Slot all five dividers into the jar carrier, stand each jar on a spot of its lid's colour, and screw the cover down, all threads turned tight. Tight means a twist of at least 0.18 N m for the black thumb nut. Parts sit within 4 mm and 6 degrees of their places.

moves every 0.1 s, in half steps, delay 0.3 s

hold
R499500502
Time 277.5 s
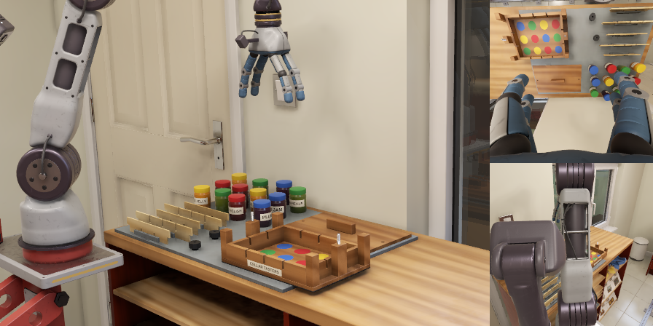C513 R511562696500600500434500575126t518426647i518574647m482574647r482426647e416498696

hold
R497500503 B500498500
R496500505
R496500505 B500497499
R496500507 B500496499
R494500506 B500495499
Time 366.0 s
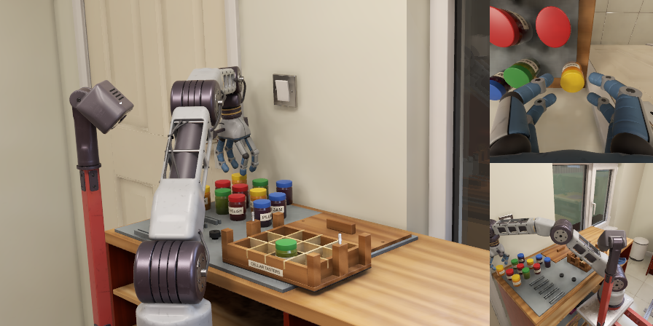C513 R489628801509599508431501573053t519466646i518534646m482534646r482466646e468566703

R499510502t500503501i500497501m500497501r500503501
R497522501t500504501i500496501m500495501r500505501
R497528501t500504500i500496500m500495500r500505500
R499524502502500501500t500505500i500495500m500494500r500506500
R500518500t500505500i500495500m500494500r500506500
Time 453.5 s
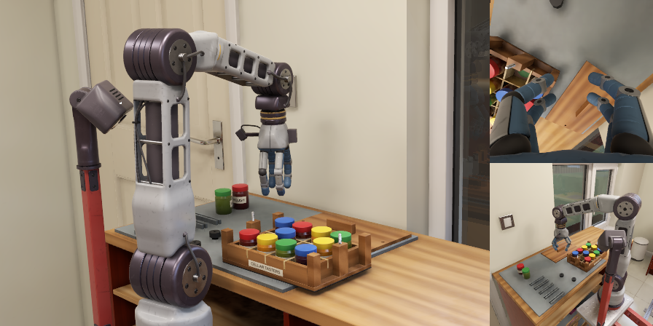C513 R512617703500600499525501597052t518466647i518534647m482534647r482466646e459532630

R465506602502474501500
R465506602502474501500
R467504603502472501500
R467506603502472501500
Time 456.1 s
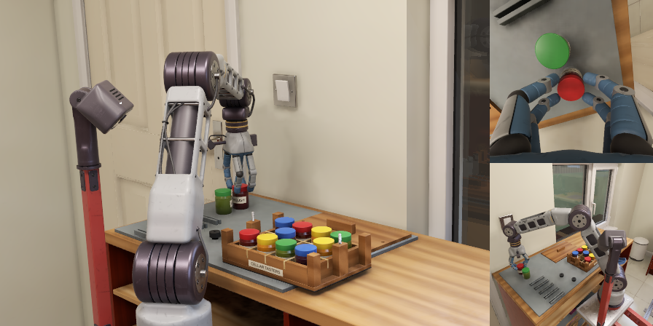C513 R490633770500600500464500593036t518474647i518526647m482526647r482473646e468548680

Rt500500499i500500499m500500499r500505500
Rt500507498i500493497m500491497r500506498
Rt500512497i500486495m500484495r500513496
Ri500484495m500483495r500513495
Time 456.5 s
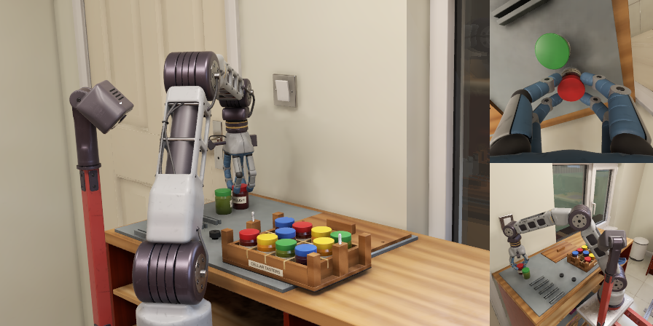C513 R490633770500600500464500593027t518478647i518522647m482521647r482478647e469548680

R500496500t500510497
R500480500i500487496
R501456498m500486495
R501426490
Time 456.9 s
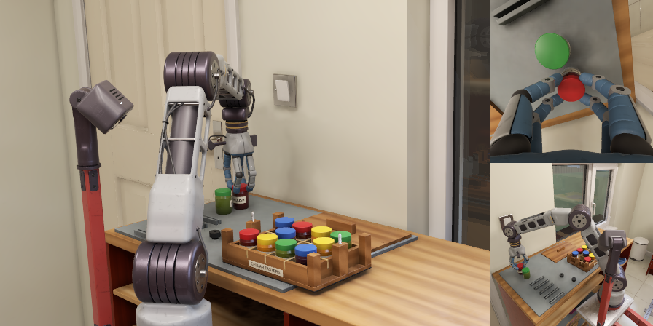C513 R490634770500600500464500593024t519480646i518520646m482519647r482480646e469548680

R505406477500498500500t500511496i500486495m500485494r500513495
R515414448500496500500t499512495i500484494m500483493r500515494
R523436421499494502500t499514495i500482493m500481492r500517493
R529456402499490502500i500481493m500480492r500518493
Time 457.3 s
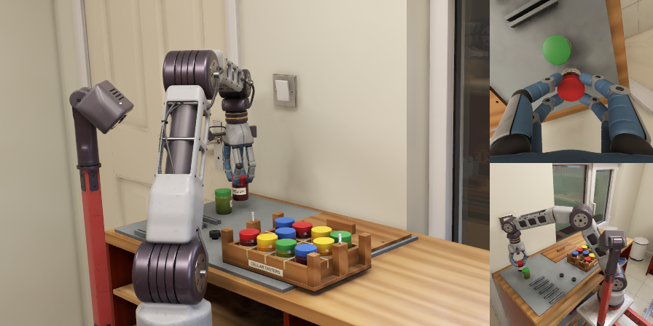C513 R490625769500600500464500593024t519480646i518520646m482519647r482480646e468547678

R529472396498490499500
R531482392498490499500
R531488390498490499500
R533494391500490500500
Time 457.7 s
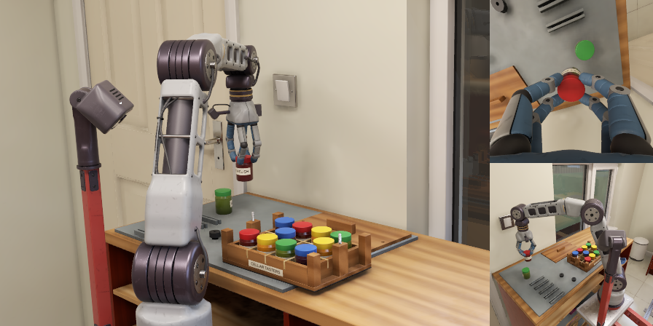C513 R493611757500600500461499592023t519481646i518520646m482519646r482480646e467540663

R531496392500490500500
R531496392498490499500
R531494390498490499500
R533496391498490499500
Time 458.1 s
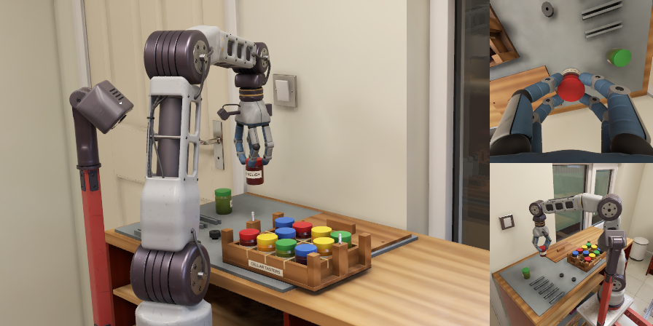C513 R501608731500600501453499588023t519481646i518519646m482519646r482480646e464534644

R531496392498490499500
R531496392498490499500
R531494390498490499500
R533496391498490499500
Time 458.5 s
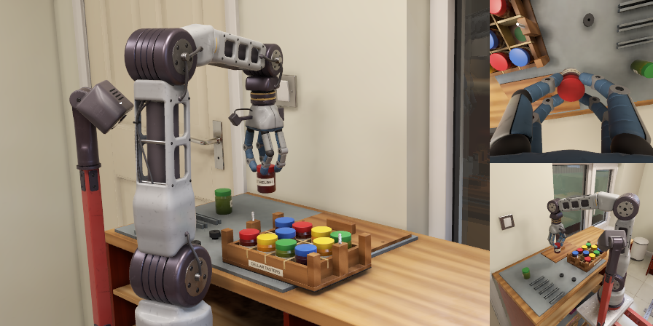C513 R507607711499600501447499585023t519481646i518519646m482519646r482480646e457532628

R533496391498490499500
R533496393498490499500
R533498393497490497500
R531504399497490497500
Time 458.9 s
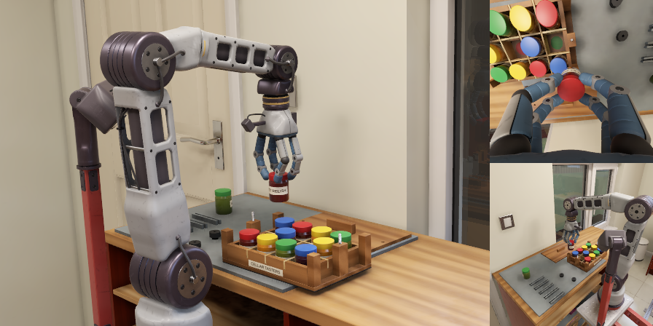C513 R514606684499600501440499580023t519481646i518519646m482519646r482480646e447533617

R528510408498492499500
R521520427498494499500
R517528449498494499500
R511526472
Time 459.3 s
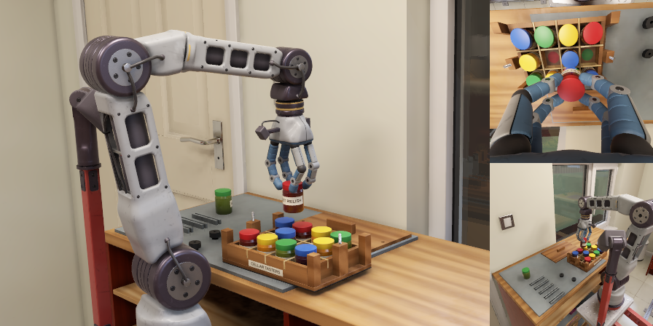C513 R521606662500600501434499575023t519481646i518519646m482519646r482480646e437535616

R506520489
hold
R500502500498500499500
hold
